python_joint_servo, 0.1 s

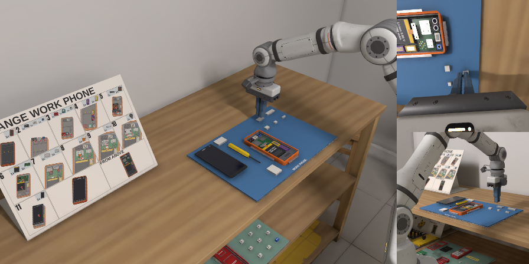R joints 16 38 80 0 63 -90, 656 -167 50, -1 0 -100, 96 -27 -1, 5. Torso joints 347. Camera 306 948 775, 39 -72 -58, -88 -47 0
arm.servo_j([0.272, 0.659, 1.393, 0.000, 1.096, -1.572])
arm.gripper.move(0.005)
torso.move(0.347)

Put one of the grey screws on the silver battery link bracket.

arm.servo_j([0.233, 0.601, 1.493, 0.001, 1.053, -1.524])
arm.gripper.move(0.006)
